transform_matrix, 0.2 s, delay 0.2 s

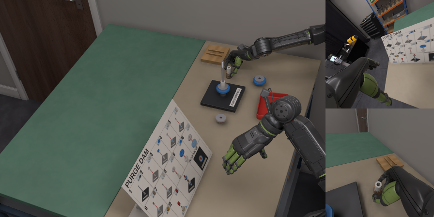R 325 -686 39, 49 8 -87, 17 -99 0, 25, tips 15 19 125, 15 75 126, 7 43 74, -10 40 66, -21 39 60. L 525 75 364, 0 0 -100, -100 0 0, 96, tips 15 12 123, 21 -106 124, 4 -106 125, -13 -107 122, -28 -104 102. Base. Camera 838 887 1459, -8 -71 -70, -97 21 -10
right matrix: 0.853 0.169 0.493 0.325 0.146 -0.986 0.083 -0.686 0.500 0.001 -0.866 0.039; gripper: 0.025; thumb: 0.015 0.019 0.125; index: 0.015 0.075 0.126; middle: 0.007 0.043 0.074; ring: -0.010 0.040 0.066; little: -0.021 0.039 0.060
left matrix: 0.000 -1.000 -0.001 0.525 -1.000 0.000 0.002 0.075 -0.002 0.001 -1.000 0.364; gripper: 0.096; thumb: 0.015 0.012 0.123; index: 0.021 -0.106 0.124; middle: 0.004 -0.106 0.125; ring: -0.013 -0.107 0.122; little: -0.028 -0.104 0.102
base: 0.000 0.000 0.000

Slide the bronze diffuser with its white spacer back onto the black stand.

right matrix: 0.853 0.168 0.493 0.325 0.146 -0.986 0.083 -0.686 0.500 0.001 -0.866 0.029; gripper: 0.013; thumb: 0.015 0.026 0.125; index: 0.015 0.063 0.126
